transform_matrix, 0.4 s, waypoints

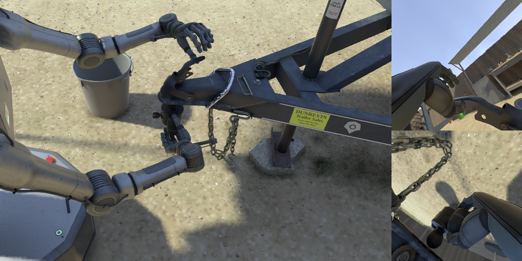R 654 117 368, -7 97 23, 5 23 -97, 64, tips 22 25 147, 24 109 149, 4 105 149, -15 92 145, -33 95 130. L 758 166 622, 19 -90 -39, -7 38 -92, 50, tips 19 -28 147, 25 -96 149, 5 -96 149, -15 -96 145, -33 -99 130. Camera 327 -972 1462, 25 66 -71, 94 -33 3
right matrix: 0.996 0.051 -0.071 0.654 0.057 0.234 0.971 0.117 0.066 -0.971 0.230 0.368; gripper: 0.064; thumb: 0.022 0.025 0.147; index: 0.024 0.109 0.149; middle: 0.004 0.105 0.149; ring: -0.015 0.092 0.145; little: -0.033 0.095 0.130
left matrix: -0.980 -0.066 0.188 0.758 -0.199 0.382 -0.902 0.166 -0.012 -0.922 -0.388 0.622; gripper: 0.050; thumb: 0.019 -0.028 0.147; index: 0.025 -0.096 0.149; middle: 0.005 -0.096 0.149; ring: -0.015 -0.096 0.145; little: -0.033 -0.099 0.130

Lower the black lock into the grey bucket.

right matrix: 0.990 0.038 -0.135 0.622 0.120 0.270 0.955 0.118 0.072 -0.962 0.263 0.332; gripper: 0.049; thumb: 0.021 0.052 0.140; index: 0.024 0.077 0.147; middle: 0.005 0.086 0.147
left matrix: -0.980 -0.092 0.177 0.743 -0.200 0.457 -0.867 0.221 -0.001 -0.885 -0.466 0.634; gripper: 0.060; thumb: 0.018 -0.017 0.148; index: 0.025 -0.095 0.149; middle: 0.005 -0.095 0.149
